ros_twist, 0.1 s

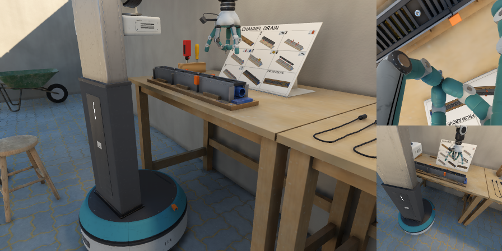R 260 -422 1044, 1 0 -100, 99 -12 0, 5, tips 0 -10 133, 89 -29 145, 7 9 133, -7 8 133, -89 -29 145. Base. Camera -600 -1103 1100, 64 69 -34, 73 -69 -1

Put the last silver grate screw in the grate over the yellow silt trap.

twist: {linear: {x: -0.185, y: -0.192, z: -0.048}, angular: {x: 0.04, y: 0.02, z: 0.24}}
gripper: {position: 0.000}
thumb: {thumb_x: 0.000, thumb_y: 0.000, thumb_z: 0.000}
index: {index_x: 0.000, index_y: 0.000, index_z: 0.000}
middle: {middle_x: 0.000, middle_y: 0.000, middle_z: 0.000}
ring: {ring_x: 0.000, ring_y: 0.000, ring_z: 0.000}
little: {little_x: 0.000, little_y: 0.000, little_z: 0.000}
cmd_vel: {linear: {x: 0.000, y: 0.000}, angular: {z: 0.00}}
